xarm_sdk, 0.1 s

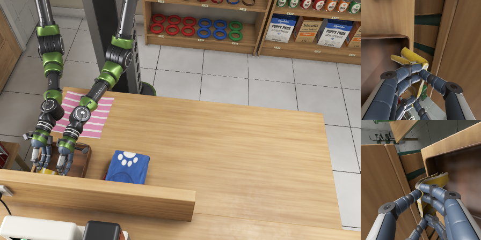R 817 -19 131, 72 5 -69, -69 12 -71, 0, tips 0 -7 142, 12 6 144, -12 7 145. L 825 71 130, 71 -13 -69, 70 4 72, 0, tips 0 5 142, 12 -7 144, -12 -7 145. Base. Camera 1303 588 1356, -55 -6 -83, -17 99 4
right.set_servo_cartesian([816.9, -19.4, 130.5, -134.2, 7.1, -92.9])
right.set_gripper_position(0)
right.move_thumb(0.0, -6.7, 142.4)
right.move_index(11.5, 6.0, 144.1)
right.move_middle(-11.5, 7.3, 144.9)
left.set_servo_cartesian([825.4, 70.8, 129.9, 133.9, 6.6, 86.3])
left.set_gripper_position(0)
left.move_thumb(0.0, 4.9, 141.7)
left.move_index(11.5, -6.9, 144.3)
left.move_middle(-11.5, -6.8, 145.2)
base.move(0.0, 0.0, 0.0)

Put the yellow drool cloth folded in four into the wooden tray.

right.set_servo_cartesian([812.9, -21.3, 123.2, -134.2, 7.0, -93.0])
right.move_thumb(0.0, 6.7, 135.5)
right.move_index(11.5, -3.8, 139.7)
right.move_middle(-11.5, -5.3, 139.0)
left.set_servo_cartesian([821.3, 72.1, 122.7, 133.9, 6.6, 86.5])
left.set_gripper_position(2)
left.move_thumb(0.0, -7.7, 134.9)
left.move_index(11.5, 2.3, 139.7)
left.move_middle(-11.5, 5.4, 139.7)
base.move(0.0, -0.2, 0.0)
